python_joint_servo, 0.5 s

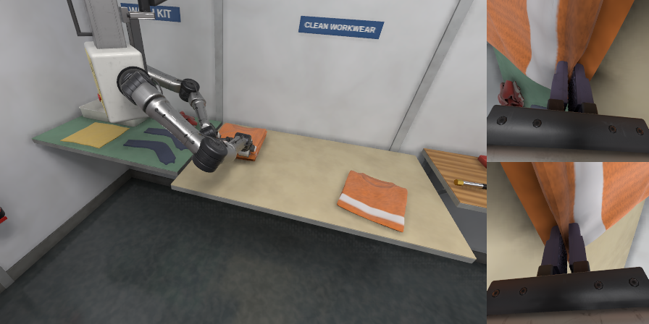R joints 36 60 -63 102 63 -33 -92, 521 -293 866, 51 44 -74, 56 49 67, 7. L joints 69 -23 -116 72 51 -103 55, 403 -159 865, 51 44 -74, -56 -49 -67, 6. Torso joints 396. Base. Camera -126 -1194 1555, 47 68 -57, 84 -54 5
right.servo_j([0.637, 1.053, -1.102, 1.784, 1.098, -0.570, -1.612])
right.gripper.move(0.007)
left.servo_j([1.205, -0.397, -2.025, 1.258, 0.897, -1.795, 0.964])
left.gripper.move(0.006)
torso.move(0.396)
base.move(0.000, 0.000, 0.000)

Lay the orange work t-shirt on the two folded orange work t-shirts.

right.servo_j([0.616, 1.096, -1.103, 1.810, 1.111, -0.546, -1.622])
right.gripper.move(0.020)
left.servo_j([1.151, -0.409, -1.979, 1.244, 0.839, -1.839, 0.945])
left.gripper.move(0.020)
torso.move(0.397)
